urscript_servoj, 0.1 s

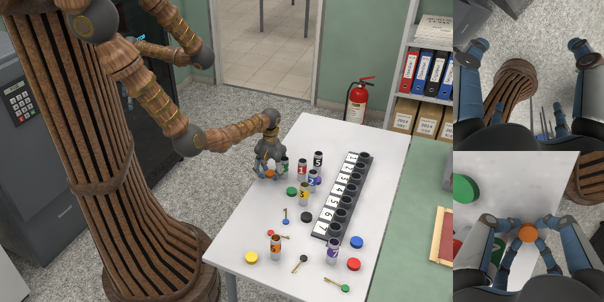R joints 10 23 -62 67 21 -79 -71, 571 38 818, 0 0 -100, -45 89 0, 50, tips 0 -35 179, 34 0 179, 0 35 179, -35 0 178. L joints 15 36 129 118 -27 -94 96, -48 551 947, 0 0 -100, 38 93 0, 195, tips 0 110 179, 110 0 179, 0 -110 179, -110 0 179. Torso joints 641. Base. Camera 432 -1241 1937, -3 79 -61, 100 -1 -6
servoj([0.1766, 0.4054, -1.0775, 1.1761, 0.3607, -1.3817, -1.2388]) # right
rq_move(190) # right
set_thumb([0.000, -0.035, 0.179]) # right
set_index([0.034, 0.000, 0.179]) # right
set_middle([0.000, 0.035, 0.179]) # right
set_ring([-0.035, 0.000, 0.178]) # right
servoj([0.2624, 0.6249, 2.2444, 2.0655, -0.4741, -1.6363, 1.6803]) # left
rq_move(0) # left
set_thumb([0.000, 0.110, 0.179]) # left
set_index([0.110, 0.000, 0.179]) # left
set_middle([0.000, -0.110, 0.179]) # left
set_ring([-0.110, 0.000, 0.179]) # left
set_torso([0.641])
set_base([0.000, 0.000, 0.0000])

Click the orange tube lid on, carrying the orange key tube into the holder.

servoj([0.1775, 0.4044, -1.0781, 1.1762, 0.3591, -1.3796, -1.2390]) # right
rq_move(203) # right
set_thumb([0.000, -0.028, 0.179]) # right
set_index([0.029, 0.000, 0.179]) # right
set_middle([0.000, 0.030, 0.179]) # right
set_ring([-0.028, 0.000, 0.178]) # right
